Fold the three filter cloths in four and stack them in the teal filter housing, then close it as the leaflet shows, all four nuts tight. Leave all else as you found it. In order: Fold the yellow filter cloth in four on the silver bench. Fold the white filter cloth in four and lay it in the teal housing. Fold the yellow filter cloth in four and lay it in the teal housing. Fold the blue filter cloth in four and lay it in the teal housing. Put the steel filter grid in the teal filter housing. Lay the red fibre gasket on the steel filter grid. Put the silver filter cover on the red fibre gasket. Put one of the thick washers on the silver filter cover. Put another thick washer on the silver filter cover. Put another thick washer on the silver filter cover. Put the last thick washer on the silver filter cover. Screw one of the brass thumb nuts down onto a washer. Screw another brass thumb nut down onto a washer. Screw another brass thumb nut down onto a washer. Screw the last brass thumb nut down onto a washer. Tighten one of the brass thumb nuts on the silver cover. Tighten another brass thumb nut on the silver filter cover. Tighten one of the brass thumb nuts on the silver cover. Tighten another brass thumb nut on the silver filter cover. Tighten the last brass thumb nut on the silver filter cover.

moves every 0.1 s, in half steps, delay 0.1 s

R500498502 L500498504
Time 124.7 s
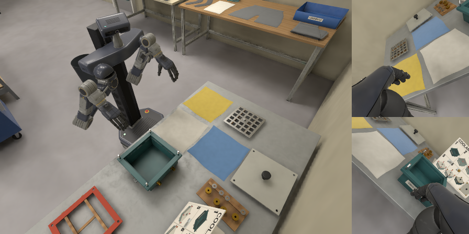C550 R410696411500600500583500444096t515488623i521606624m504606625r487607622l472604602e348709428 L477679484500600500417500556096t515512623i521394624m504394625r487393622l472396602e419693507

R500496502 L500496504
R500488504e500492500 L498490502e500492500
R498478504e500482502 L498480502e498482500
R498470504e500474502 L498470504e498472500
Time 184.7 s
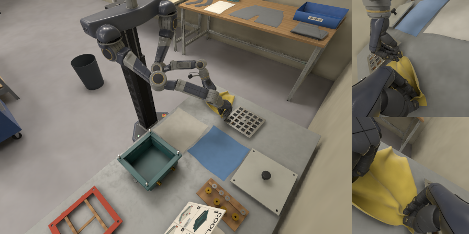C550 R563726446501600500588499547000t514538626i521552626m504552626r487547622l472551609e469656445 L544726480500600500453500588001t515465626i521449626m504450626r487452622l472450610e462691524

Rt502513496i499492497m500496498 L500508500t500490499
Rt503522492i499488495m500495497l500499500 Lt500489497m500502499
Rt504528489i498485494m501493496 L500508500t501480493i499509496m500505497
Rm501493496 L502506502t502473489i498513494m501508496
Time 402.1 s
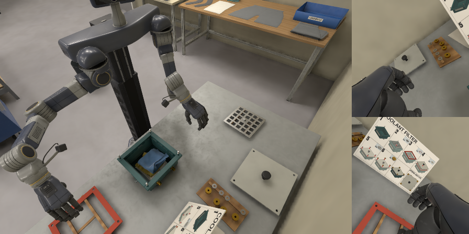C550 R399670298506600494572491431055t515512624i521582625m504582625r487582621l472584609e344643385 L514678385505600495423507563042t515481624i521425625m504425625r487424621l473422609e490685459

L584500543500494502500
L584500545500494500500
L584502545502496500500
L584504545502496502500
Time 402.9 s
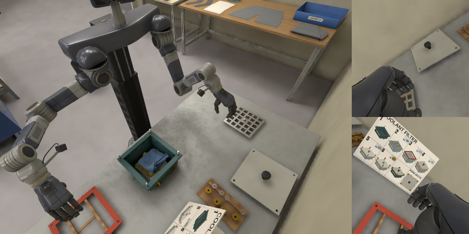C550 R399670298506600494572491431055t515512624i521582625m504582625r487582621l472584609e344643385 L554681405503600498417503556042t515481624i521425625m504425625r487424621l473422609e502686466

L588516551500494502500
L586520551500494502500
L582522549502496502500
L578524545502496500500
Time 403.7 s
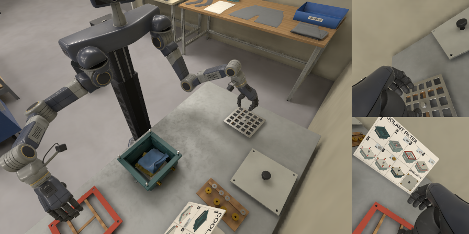C550 R399670298506600494572491431055t515512624i521582625m504582625r487582621l472584609e344643385 L588692424500600500414500550042t515481624i521425625m504425625r487424621l473422609e513684473

L537560521500498498500
L525554515500498498500
L516540511
L508520506
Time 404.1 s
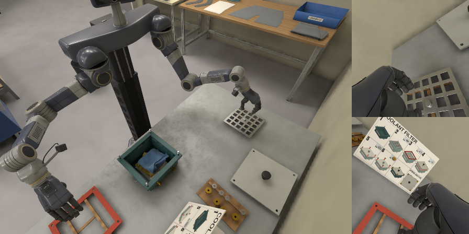C550 R399670298506600494572491431055t515512624i521582625m504582625r487582621l472584609e344643385 L595703427500600501413500549042t515481624i521425625m504425625r487424621l473422609e513685476

hold
hold
L498500504
hold
L500502502t500499500i500501500r500504500l500504500
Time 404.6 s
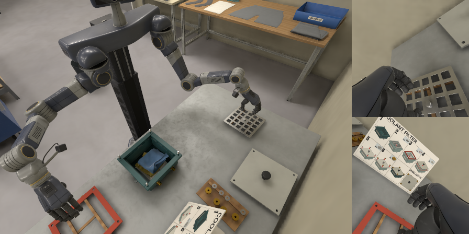C550 R398670298506600494572491431055t515512624i521582625m504582625r487582621l472584609e344643385 L596705428500600500413500549042t515481624i521425625m504425625r487424621l473422609e513686477

L498508500t500493500i500504500m500502500
L498520500498498500500t500497500i500503500m500503500r500503500
L496532500t500495500i500503500m500502500
L496536500t501488498i500507499m500504500
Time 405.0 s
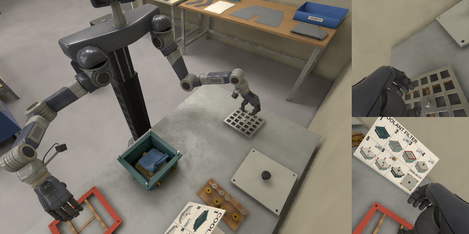C550 R399670298506600494572491431055t515512624i521582625m504582625r487582621l472584609e344643385 L596707427500600500412500548036t515478624i521427625m504426625r487428621l473426609e512686477

L498538500t500498500i500502500m500501500
L498540500t500504500i500499500
L498540502t499507501
L498534504
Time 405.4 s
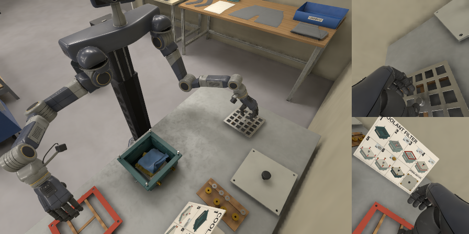C550 R399670298506600494572491431055t515512624i521582625m504582625r487582621l472584609e344643385 L595716427500600500412500548029t515473624i521431625m504429625r487428621l473426609e510688478

L500524504
L500512502
L500504502
hold
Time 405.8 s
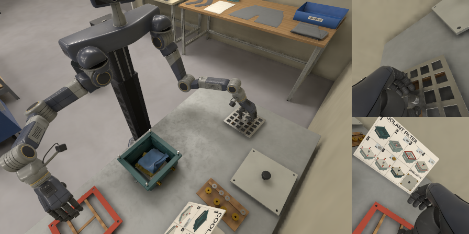C550 R399670298506600494572491431055t515512624i521582625m504582625r487582621l472584609e344643385 L595722427500600500412500548033t515477624i521429625m504429625r487428621l473426609e508689479

hold
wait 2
Lt500496500i500504500m500504500r500504500l500504500
Lt500495500m500505500l500505500
Lt500495500i500504500m500505500r500505500l500505500
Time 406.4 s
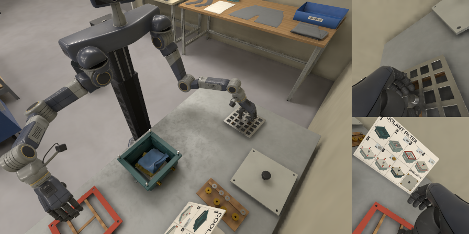C550 R399670298506600494572491431055t515512624i521582625m504582625r487582621l472584609e344643385 L595722427500600500412500548030t515475624i521431625m504431625r487430621l473428609e508689479

Lt500496500i500505500m500505500r500505500l500505500
Lt500496500m500505500r500504500l500505500
Lt500496500i500505500m500505500r500505500l500505500
Lt500496500i500505500m500505500r500505500l500505500
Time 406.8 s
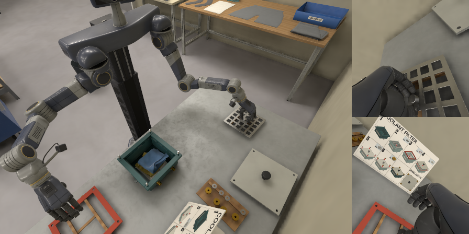C550 R399670298506600494572491431055t515512624i521582625m504582625r487582621l472584609e344643385 L595722427500600500412500548018t515470624i521437625m504437625r487436621l472435609e508689479

Lt500499500i500505500m500505500r500505500l500505500
Lt500501500i500505500m500505500r500505500l500505500
Li500500499m500505500r500505500l500505500
Li500499500m500505500r500505500l500505500
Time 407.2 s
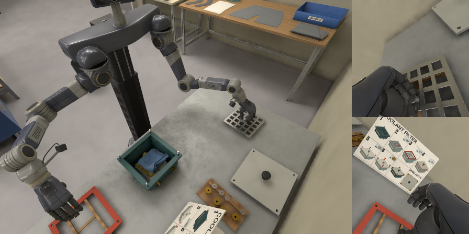C550 R399670298506600494572491431055t515512624i521582625m504582625r487582621l472584609e344643385 L595722427500600500412500548013t515470625i521441626m504443625r487442621l472441609e508689479

Lt500498500i500502500m500501500r500505500l500505500
Lt501486496i499509498m500503498r500504500
Lt502478493i499513496m501504497
Lt502477492i499514495m501506497
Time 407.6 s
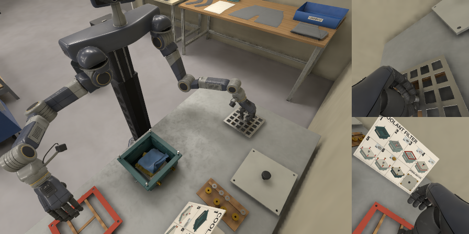C550 R399670298506600494572491431055t515512624i521582625m504582625r487582621l472584609e344643385 L595722427500600500412500548010t515468624i521441626m504445625r487448622l472447609e508689479

Lt502477491i499515494m501507496
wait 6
L500494502
L500486502
L500474502t503476491i499516494
L502462502t503473488i499518492m500508496
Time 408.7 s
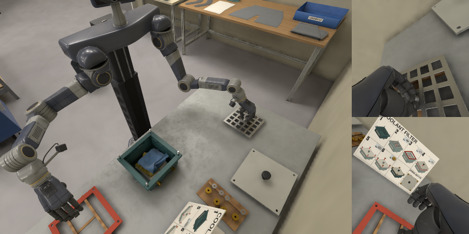C550 R399670297506600494572491431055t515512624i521582625m504582625r487582621l472584609e344643385 L595722427500600500412500548009t515467624i521441626m504444625r487449621l472447609e508689479

L500458502t504470487i499520492m500509496
L500454502t504469486i499521491
L500456502
L500460502i501523490
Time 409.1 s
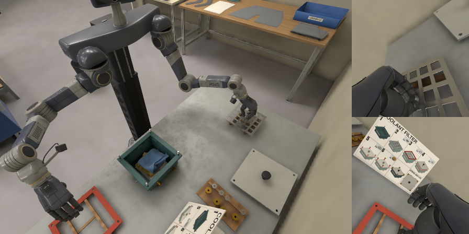C550 R399670298506600494572491431055t515512624i521582625m504582625r487582621l472584609e344643385 L595714427500600500412500548008t515465624i519440626m503445625r487449621l472447609e510688478

L500470504
L498478504t499471486i503524489m502506496
L498488504
Lt497473487m501507496
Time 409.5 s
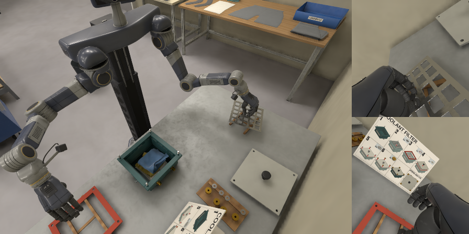C550 R399670297506600494572491431055t515512624i521582625m504582625r487582621l472584609e344643385 L595709427500600500412500548006t519463623i521439626m503446625r487449621l472447609e511687477

Li503527488
hold
Lt494473487m501505497
Li499525489m501506497
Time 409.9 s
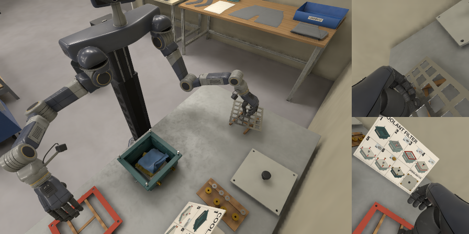C550 R399670298506600494572491431055t515512624i521582625m504582625r487582621l472584609e344643385 L595708427500600500412500548006t519464623i521439626m503446625r487449621l472447609e511687477

L498494502i497523490m501509496
Lt502474488m502512494
hold
L498496502t509474488i498519491m502515492
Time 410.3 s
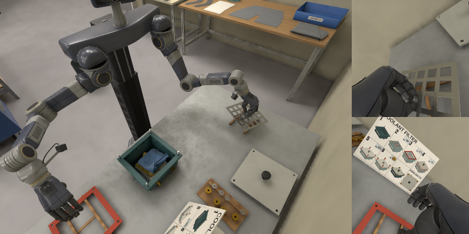C550 R399670298506600494572491431055t515512624i521582625m504582625r487582621l472584609e344643385 L595708427500600500412500548007t508464622i521443625m503441627r487449621l472447609e511687477

Lt511473488i498517492
hold
L494494502t515471488
L486492499498502496500
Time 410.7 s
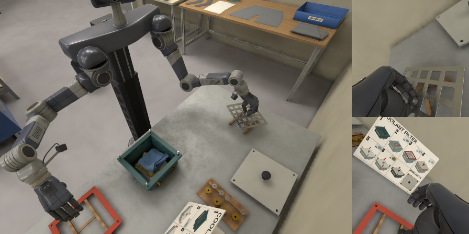C550 R399670298506600494572491431055t515512624i521582625m504582625r487582621l472584609e344643385 L595708427500600500412500548007t507465623i521445625m504442626r487449621l472447609e511687477

L478492497496506492500
L470494493496508488500
L462494492495508486500
L456494490495510484500t509470486m501512494
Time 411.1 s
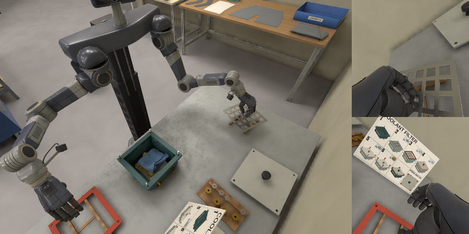C550 R399670298506600494572491431055t515512624i521582625m504582625r487582621l472584609e344643385 L591708425505600497414506551008t512466623i522443625m504443626r487449621l472447609e507690479

L453494488495510484500
L451494488496510488500
L449492488496512490500
L449494488498512492500
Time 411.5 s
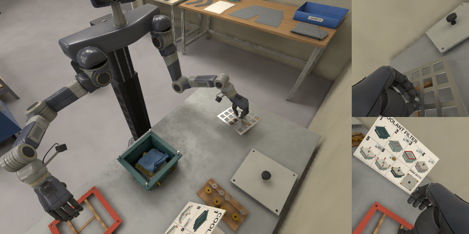C550 R399670298506600494572491431055t515512624i521582625m504582625r487582621l472584609e344643385 L581708422516599493419517557008t515466623i522442625m504444625r487449621l472447609e498695484

L447494486498512496500
L447494484500512498500t504471487i498521491m501510495
L447492484500514498500
L445494484500514500500
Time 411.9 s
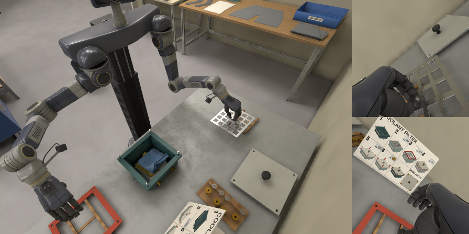C550 R399670298506600494572491431055t515512624i521582625m504582625r487582621l472584609e344643385 L570707418519598490426521564007t518465623i523441626m504445625r487449621l472447609e492698488

L443494484500514500500
L441492484500514500500
L441492484500514500500
L441492482500514500500t502470487i492521491m500513494r500503500l500502500
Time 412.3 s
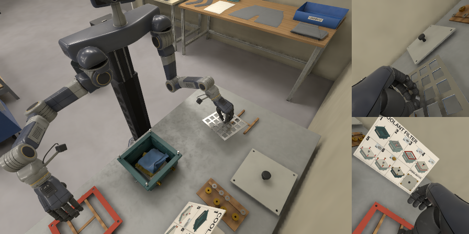C550 R399670297506600494572491431055t515512624i521582625m504582625r487582621l472584609e344643385 L558707414519598489433521571005t518464623i527444625m504445625r487449621l472447609e488699491

L439494482500514500500t501471486i493517493m500511495
L437504482502516502500t503481490i495514494r501500500l501500500
L441506482500516502500t499509505i497500501m500497503r500498500
L464502489t499507505i497501501r500498500l500499500
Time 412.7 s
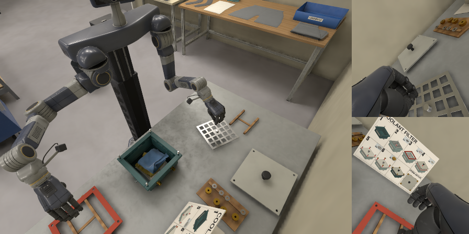C550 R398670298506600494572491431055t515512624i521582625m504582625r487582621l472584609e344643385 L544706409518598487442521578000t516451619i524448624m504452622r488451622l472448609e485700494

L488500498
Lt500501501i499505499m500500501
Lt502490496i499511496m500503499
L504500504500498502500t502494497i499507497m500500499r500498500l500497500
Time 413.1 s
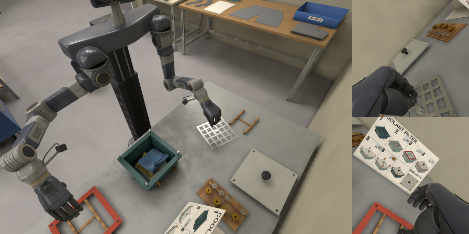C550 R399670298506600494572491431055t515512624i521582625m504582625r487582621l472584609e344643384 L540706408517598486445521580000t515456623i521447626m504450625r488449622l472448609e484700495

L508500504502496504500t501506500i500496499m500490501r500490501l499491501
L516504503504494506500t500518502i500487501m499484501r500487500l500484500
L520508503506490510500t500521502i501484500m500487500l500488500
L522514505506488512500t500515501i500488500m500489500r500491500l501492500
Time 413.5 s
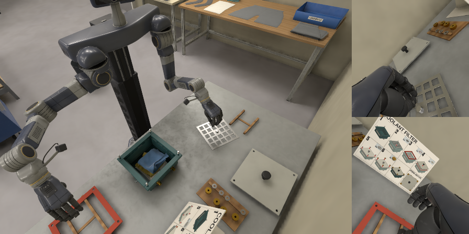C550 R398670298506600494572491431055t515512624i521582625m504582625r487582621l472584609e344643384 L541707408515598488442518579003t515461623i521443626m504442626r488441622l472439610e485700493

L524516505506490512500m501494500r500494500l501496500
L524520505506490510500t500501500
L522522505506490510500
L518524505504490508500
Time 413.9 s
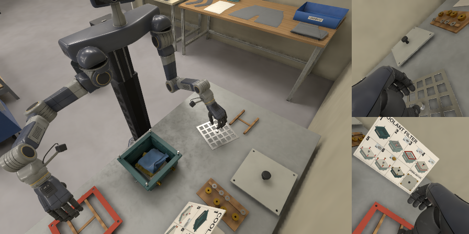C550 R399670298506600494572491431055t515512624i521582625m504582625r487582621l472584609e344643385 L546711408507600494434509575029t515475624i522431626m504432625r488432622l473430610e488699489

L514524505504492506500
L512526504504494506500
L510528504504494504500
L508524504502496502500
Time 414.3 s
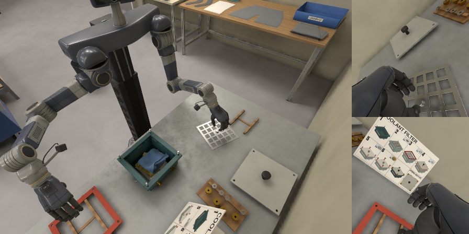C550 R399670298506600494572491431055t515512624i521582625m504582625r487582621l472584609e344643385 L549717409501600498430502571028t515475624i521431626m504432625r488431622l473430609e490698487

L504518504502498502500
L502510504
hold
hold
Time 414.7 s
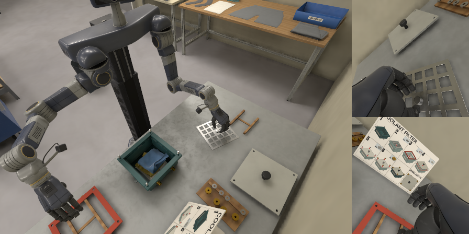C550 R399670298506600494572491431055t515512624i521582625m504582625r487582621l472584609e344643385 L551721409500600500428500569028t515475624i521431626m504431625r488431622l473430609e490698487

hold
L500504502
L500508502
L500510504
L500510504
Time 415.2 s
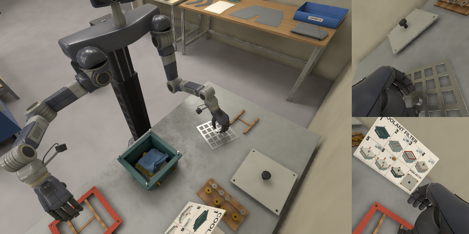C550 R399670298506600494572491431055t515512624i521582625m504582625r487582621l472584609e344643385 L551722409500600500428500569028t515475624i521431626m504431625r488431622l473430609e490698487

L500510502
L500510502
L500510502
L500510504
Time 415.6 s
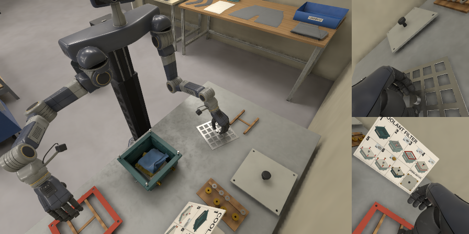C550 R399670298506600494572491431055t515512624i521582625m504582625r487582621l472584609e344643385 L551724409500600500428500569028t515475624i521431626m504431625r488431622l473430609e489698488

L500510504
L500508502
hold
L500500502
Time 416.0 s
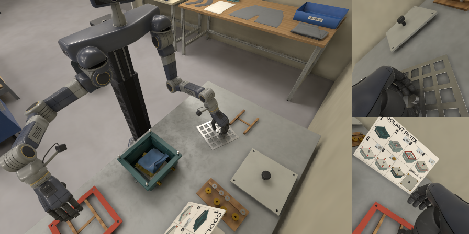C550 R398670298506600494572491431055t515512624i521582625m504582625r487582621l472584609e344643385 L551726409500600500428500569028t515475624i521431626m504432625r488431622l473430609e489698488

Lt501500501
hold
hold
hold
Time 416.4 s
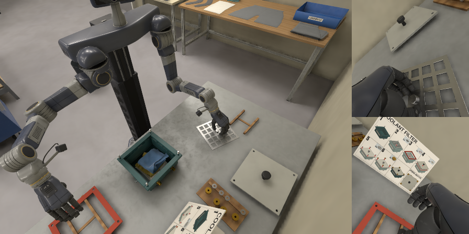C550 R399670298506600494572491431055t515512624i521582625m504582625r487582621l472584609e344643384 L551726409500600500428500569029t515475624i521431626m504432625r488431622l473430609e489698488

hold
Lt501498500i500502500m500501500r500501500l500501500
Lt500494500i500506500m500505500r500505500l500505500
Lt500493500
Li500506500m500505500r500505500l500505500
Li500502500r500505500l500504500
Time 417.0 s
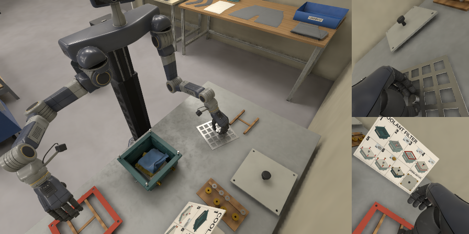C550 R398670298506600494572491431055t515512624i521582625m504582625r487582621l472584609e344643384 L551726409500600500428500569021t515472625i521436626m504435625r488435622l473433609e489698488

Lt502480494i499510497m500505499
Lt504467486i499516494m500508497r500506500l500505500
Lt504468485i499516493r500504500
L500500502t504474490i499515495r500504500l500505500
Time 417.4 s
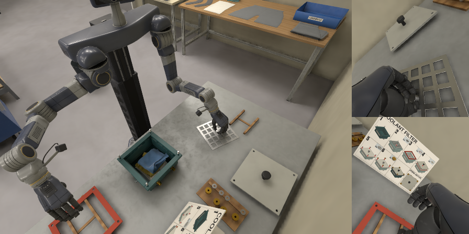C550 R398670298506600494572491431055t515512624i521582625m504582625r487582621l472584609e344643384 L551726409500600500428499569010t514466624i521440625m504442624r488441622l473438610e489698488

Lt503480493i499513496m500501500
L500500502t503484495i499512497
Lt502488496i499509497m500499500
Lt502492497i499508497m500499500
Lt502495498i499506498m500498500
Lt502496499i499505499m500498501
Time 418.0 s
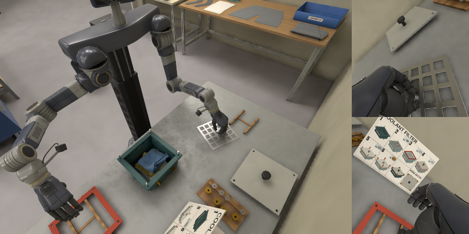C550 R398670298506600494572491431055t515512624i521582625m504582625r487582621l472584609e344643384 L551726409500600500428500569010t514465624i522439626m504442624r488445622l472443610e489698488

Lt501497500
Lt502495499i499506499
Lt502494498i499506498
Lt502487496i499510497m500502499
L498502502t503480493i499514495m500504498
Lt504476491i499516494m500505498
Lt504476490i499517493
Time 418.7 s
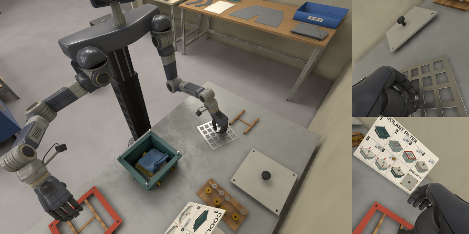C550 R398670298506600494572491431055t515512624i521582625m504582625r487582621l472584609e344643385 L551726409500600500428500569010t514465624i521439626m504441624r488445622l472443610e489698488

L498502500i499518493m501505498r500501500l500501500
Lt504478491i499517494m501504499
L498502500500500500500t504478492i499515495
hold
Lt504480493m500503499
Lt504483494i499513495m500502499
Lt503485495i499512496
Lt503486495m500501499
hold
Lt503486496
Lt504484494i498514495m500502499
Lt504482494i498515495
hold
Li499514495
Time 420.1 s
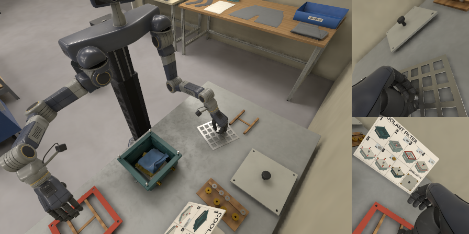C550 R399670298506600494572491431055t515512624i521582625m504582625r487582621l472584609e344643384 L551726409500600500428500569009t514465624i521440626m504442624r488445622l472444609e489698488

Li500513495
L498502502
hold
Lt504483495i498514495
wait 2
Lt504484494i500513495
Lt504486495i500512496m500502500
L500500502
L498494500i499514495
L498490500t503485495
